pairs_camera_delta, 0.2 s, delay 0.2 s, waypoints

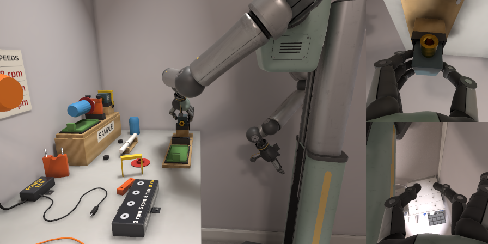R 487 232 1112, 63 74 23, 13 -39 91, 25, tips 0 -22 145, 23 102 129, 0 21 146, -23 101 131. L -2 -25 1216, 7 64 77, -100 -1 9, 52, tips 0 35 144, 23 -34 147, 0 -34 147, -23 -34 147. Base. Camera 1241, -1 -96 -27

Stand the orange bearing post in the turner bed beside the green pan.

R: position x=+0 y=+0 z=+0 rotation rx=+0.1 ry=+0.0 rz=+0.0 grip=+1 thumb thumb_x=+0 thumb_y=+0 thumb_z=-1 index index_x=+0 index_y=-1 index_z=+1 middle middle_x=+0 middle_y=+1 middle_z=+0 ring ring_x=+0 ring_y=+2 ring_z=-2 | L: position x=-2 y=-53 z=-33 grip=+14 thumb thumb_x=+0 thumb_y=+7 thumb_z=+1 index index_x=+0 index_y=-6 index_z=+0 middle middle_x=+0 middle_y=-6 middle_z=+0 ring ring_x=+0 ring_y=-6 ring_z=+0 | base forward=+0 left=+0 turn_left=+0.0
